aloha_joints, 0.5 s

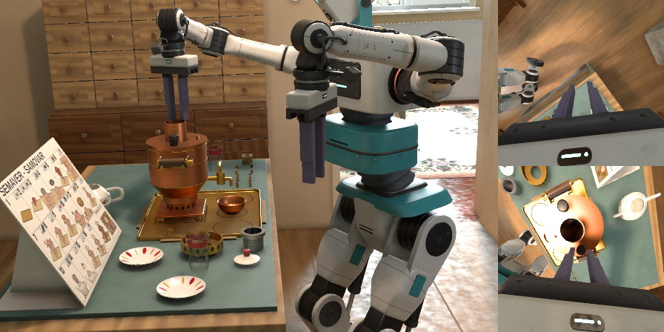R joints 109 42 -88 84 -77 106 -164, 498 -248 283, 0 0 -100, 47 -88 -1, 31. L joints 120 50 -110 62 105 -102 -50, 530 433 286, 0 0 -100, 87 50 0, 31. Torso joints 330. Base. Camera 1266 1472 675, -48 -83 -28, -86 51 -4
[2.097, 0.873, -1.915, 1.085, 1.829, -1.782, -0.868, 0.24, 1.904, 0.738, -1.534, 1.470, -1.339, 1.850, -2.864, 0.24, 0.330, 0.000, 0.000, 0.000]

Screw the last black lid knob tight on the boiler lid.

[2.097, 0.873, -1.915, 1.085, 1.829, -1.782, -0.868, 0.24, 1.856, 0.762, -1.547, 1.517, -1.369, 1.800, -2.853, 0.13, 0.330, 0.000, 0.000, 0.000]
